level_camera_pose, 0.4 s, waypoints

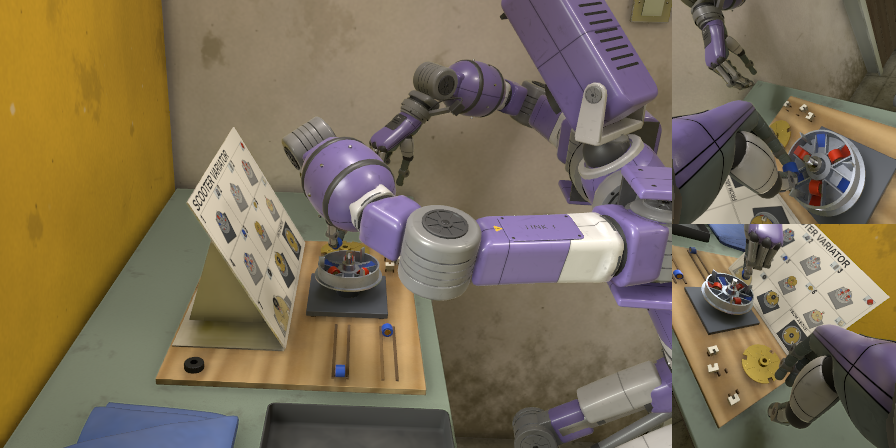R 124 508 1379, 0 100 0, -88 0 -48, 29, tips 15 25 124, 23 69 126, 6 69 125, -10 40 66. L 14 522 1133, -8 100 5, -45 1 -89, 3, tips 15 -33 124, 16 -57 125, 7 -44 63, -10 -42 56. Base. Camera 657, 1 40 92, 100 -2 0
R531627595500600500412500452029t500500500i500500500m500500500r500500500 L503630533492600505455501411003t500500500i500500500m500500500r500500500 B500500500

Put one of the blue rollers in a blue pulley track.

R531627595500600500412500452028r500501500 L503637537488599507447500415001t502488496i502511496
